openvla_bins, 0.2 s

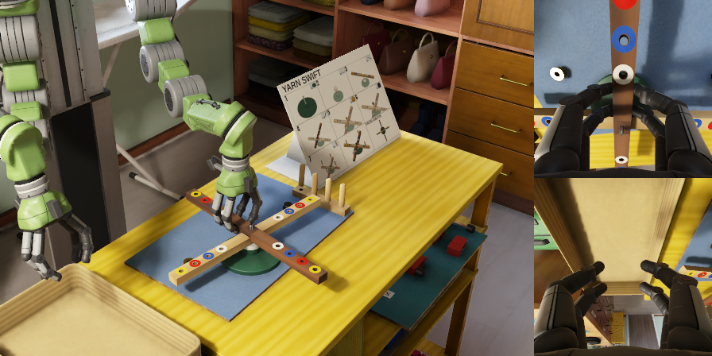R -382 163 1289, 27 91 32, 61 -41 68, 50, tips 18 -33 146, 18 33 147, -18 33 147, -18 -33 147. L -68 101 1566, 0 85 52, 73 -35 59, 21, tips 19 18 146, 18 -19 146, -18 -19 146, -18 18 146. Base. Camera 987, 1 -85 -53

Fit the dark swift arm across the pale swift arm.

128 128 128 128 128 128 101 128 128 128 128 128 128 128 128 128 128 128 128 126 129 127 128 128 128 12 128 128 128 128 128 128 128 128 128 128 128 128 128 128 128
